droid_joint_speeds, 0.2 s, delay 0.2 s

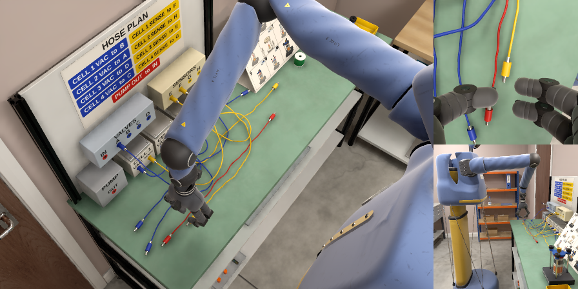R joints 97 3 -123 109 -58 -4 0, 572 117 79, 0 0 -100, -97 -23 0, 17, tips 0 -21 159, 15 19 160, -15 19 160. Torso joints 878. Base. Camera 115 464 1319, 39 -40 -83, -72 -70 0

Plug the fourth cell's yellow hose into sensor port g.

[-0.01, 0.00, 0.00, -0.02, 0.00, 0.02, -0.03, 0.89, 0.000, 0.000, 0.000, 0.000, 0.000, 0.000, 0.000, 0.000, 0.000, 0.000, 0.000, 0.000, 0.00]
